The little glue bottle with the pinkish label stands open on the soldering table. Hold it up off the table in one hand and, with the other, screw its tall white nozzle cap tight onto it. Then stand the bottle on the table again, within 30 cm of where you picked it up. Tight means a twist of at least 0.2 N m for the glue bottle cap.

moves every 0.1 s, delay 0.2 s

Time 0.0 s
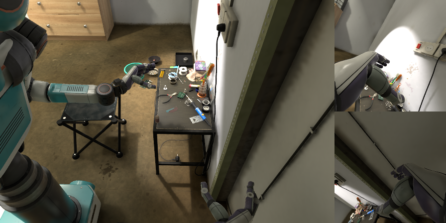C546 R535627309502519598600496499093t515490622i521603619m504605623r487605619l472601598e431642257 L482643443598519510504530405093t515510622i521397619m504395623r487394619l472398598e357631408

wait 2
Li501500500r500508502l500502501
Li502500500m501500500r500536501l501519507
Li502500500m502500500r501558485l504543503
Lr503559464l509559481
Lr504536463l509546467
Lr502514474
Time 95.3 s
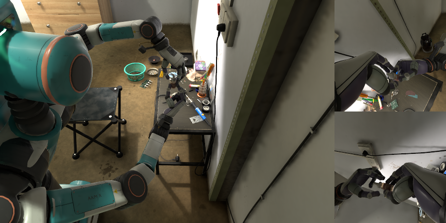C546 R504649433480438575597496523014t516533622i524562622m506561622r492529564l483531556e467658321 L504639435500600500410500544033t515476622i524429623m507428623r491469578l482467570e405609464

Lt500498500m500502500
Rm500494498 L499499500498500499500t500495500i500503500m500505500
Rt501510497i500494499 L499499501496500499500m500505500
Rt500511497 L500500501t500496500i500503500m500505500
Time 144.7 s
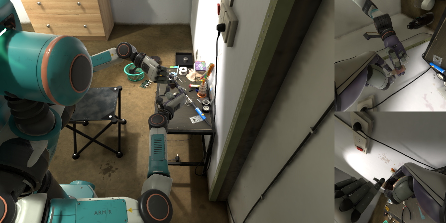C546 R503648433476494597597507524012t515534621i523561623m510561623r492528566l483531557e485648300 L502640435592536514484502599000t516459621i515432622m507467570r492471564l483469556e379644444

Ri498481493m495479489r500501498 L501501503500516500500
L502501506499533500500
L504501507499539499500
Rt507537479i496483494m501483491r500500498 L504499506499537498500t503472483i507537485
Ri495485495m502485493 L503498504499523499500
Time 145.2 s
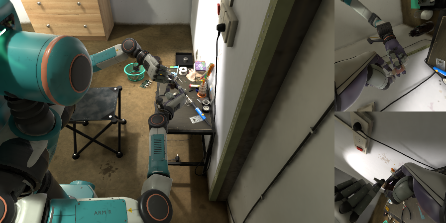C546 R503648433477494597597507524011t515533622i525559622m503559622r492529565l483531557e485648300 L502641436592536485515503599000t516458620i515431623m507467570r492471564l483469556e392642450

L501499502500508500500t501473484i507538485
Rt507529483i495480493m501487493
Rt507527485i497476491m500489494 Lt498473484
Rt507523488i499482494m499493497 L500501500501500500500t499477487i506532488
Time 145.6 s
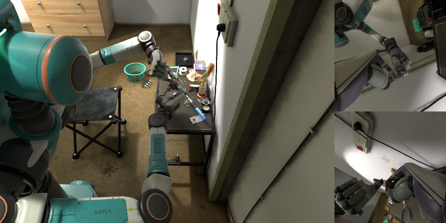C546 R503648433476494597597507524000t514542619i523561622m505553620r492528564l483531556e485648301 L503640436585534460542504591000t519458620i515431623m507467570r492471564l483469556e400638455

Rt506519491i500485495m499496498 Lt498482490i505527491
Rt506516493i500487496m501499500 Lt497485493i504523494
Rt506513495i498489497m501500500 Lt496488494i502520494
Rt506511496i499490498 Lt496490495i501518495
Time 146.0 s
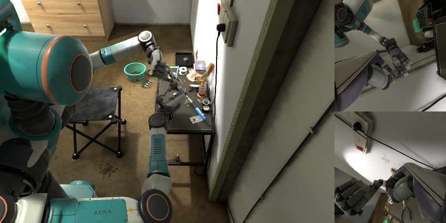C546 R503648433476494597597507524000t513542619i523559622m505552620r492528564l483531556e485648301 L503640436585534459542503591000t517457620i518432623m507467570r492471564l483469556e400638455

Rt505510496i499490497 Lt497491496i503517496
Rt505509496i499491497m500499500 Lt497492497i503516497
Rt504507497i499493498m499500500 Lt497493497i502515497
Rt501502499i499498499m499500500r500500499 Li502514497
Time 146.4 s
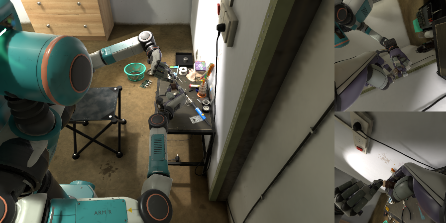C546 R504648433476494597597507524000t514541620i524560622m506553620r492528564l483531556e485648300 L503640436585534459542503591000t515458620i516432622m507467570r492471564l483469556e400638455

Rt499500500i499500500m500500499r500499500
Rt500499500m501500500r499500500 Lt497493497
Rt501499500i500501500m501501500r500501500
Rt501499500r500501500
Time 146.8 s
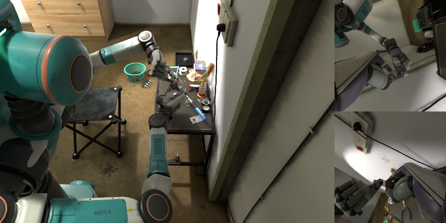C546 R503648433476494597597507524003t513540620i524562623m506554621r493528564l483531557e485648300 L503640436585534459542503591000t515458621i516432623m507467570r492471564l483469556e400638455

Rt501497500i500502500m500502499r500500499
Rt501491500i500505500m500508499r500500503l500500504
Rt501488501i500509500m500514500 Lt499492496
Rt501489502i500510500m499515501r499502509l500500509
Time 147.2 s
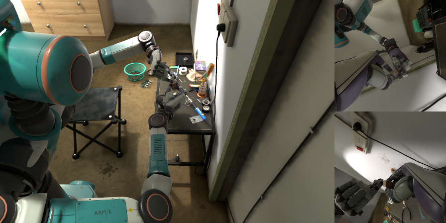C546 R503648433476494597597507524007t514538620i524564623m507557621r492529565l483531557e485648300 L503640436585534459542503591000t514459621i516433622m507467570r492471564l483469556e400638455

Ri500504500m499512501 Lt500493497i501510498
Ri500499500m500504501r499500505l500501507 Lt503496499i500503500
Rt500498500m500498501r500501503l500501505 Li499501500m500500501r500499499l501500502
Ri500498500m500496500r500501503l500501502 Lt503496499m500500503
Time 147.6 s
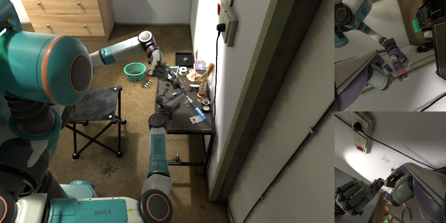C546 R503648432476494597597507524034t515525622i524574623m506575622r492530574l483531566e485648300 L503640436585534460542503591000t512460621i517434622m507467570r492471564l483469556e400638455

Rm500497500l500501502 Lt501497499r500499500l501500503
Rl500501502 L499498499504499502500
L500497498508497504500i500505499m500500502r499500500
L500496497514495507500i501505499l500500502
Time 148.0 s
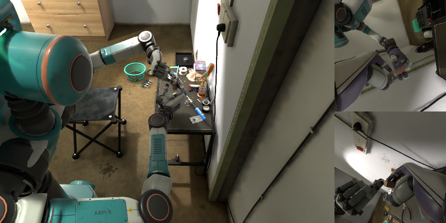C546 R503648432476494597597507524032t515524622i524571623m506572623r492531578l482532569e485648300 L503640436585535460542502591000t515459621i515432623m507467572r492471565l483469558e400637455

Rl500500501 L500496496519493509500
L500496495521492510500t501496499
L501496495521492510500i500503500
L501496495520492510500
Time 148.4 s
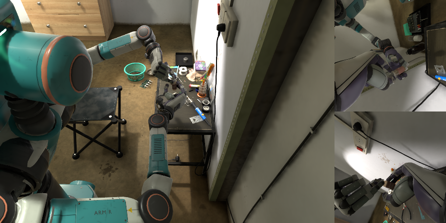C546 R503648432476494597597507524032t515524622i524571623m506572623r492531578l482532570e485648300 L503640435583549474536488593000t514460621i516433622m507468573r492471566l483469559e399632457

L500496495518493509500i500504499
L500497497513495507500t500496499i500505499
L500498498508497504500
L500499499504499502500t500495499
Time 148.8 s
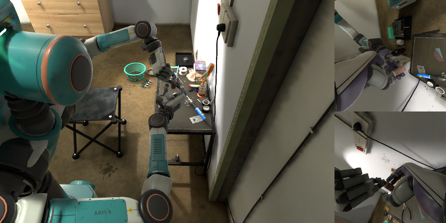C546 R503648432476494597597507524032t515524622i524571623m506572623r492531578l482532570e485648300 L503639434575566504528463589000t515460621i516433623m507467574r492471567l483469559e403621461

hold
hold
hold
Rt500503500i500497500m500497500 L499498501494499500500t501494497i501506499
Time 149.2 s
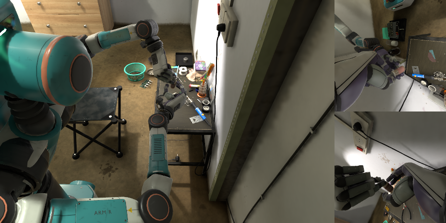C546 R503648432476494597597507524032t515524622i524571623m506572623r492531578l482532570e485648300 L503639434573568509527459587000t515460622i515433623m507467574r492471567l483469559e404620462

Rt500505500i500495500m500495500 L498497501488499501500m500500499r500500498l501500501
Ri500495500 L498498501491499501500r500500497l501500500
Rt500504500i500495500m500495500 Lm500500498
Rt500504500i500495500m500495500
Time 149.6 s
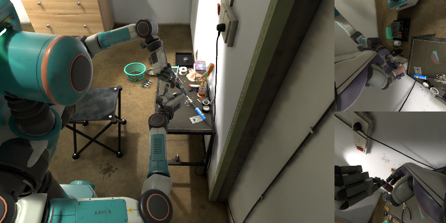C546 R503648433476494597597507524025t515527622i524567623m506568623r492531578l482532570e485648300 L503638434572569502527469591000t515459621i516433623m507467573r492471566l483469559e403622461

Rt500504500i500495499m500495500 L500499500
Rt500504500i500495499m500495500
Rt500499500i500501500m500495500
Rt500506498i499499500m500498499r500500499
